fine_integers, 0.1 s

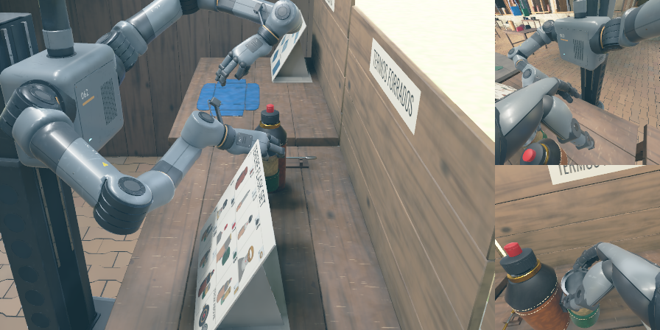R 528 127 169, 22 71 -67, 97 -21 10, 58, tips 17 6 123, 26 76 125, 6 87 124, -14 42 57. L 412 279 331, -40 33 -86, 53 84 7, 83, tips 17 3 124, 28 -96 125, 6 -97 125, -13 -40 66. Base. Camera 696 -1082 750, -16 88 -46, 98 17 -1
52806,12705,16925,-19331,-16242,-9492,5847,1687,643,12332,2616,7578,12490,560,8702,12421,-1351,4238,5680,41179,27860,33133,-7066,-25310,-2965,8326,1662,298,12394,2812,-9650,12473,560,-9706,12454,-1311,-4025,6637,0,0,0

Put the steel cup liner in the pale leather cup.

52804,12751,16677,-19350,-16245,-9419,4378,1798,1344,12332,2616,7077,12390,560,8301,12421,-1329,4161,5733,41231,27911,33075,-7069,-25301,-2958,8321,1672,291,12396,2829,-9666,12471,560,-9690,12453,-1319,-4024,6647,1,1,1
